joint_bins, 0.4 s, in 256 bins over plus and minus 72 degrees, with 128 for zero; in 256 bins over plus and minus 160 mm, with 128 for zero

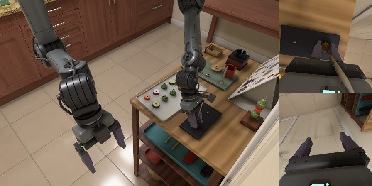R joints -4 -3 9 115 16 -91 -25, 456 -309 233, 34 0 -94, 0 100 0, 94. L joints 31 24 -72 73 -20 -50 -90, 501 113 39, 43 0 -90, 1 -100 0, 29. Torso joints 771. Base. Camera 725 -443 760, -51 49 -71, 69 72 0

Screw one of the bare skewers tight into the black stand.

128 128 128 128 128 128 128 255 146 136 109 121 112 180 76 0 128 128 128 128
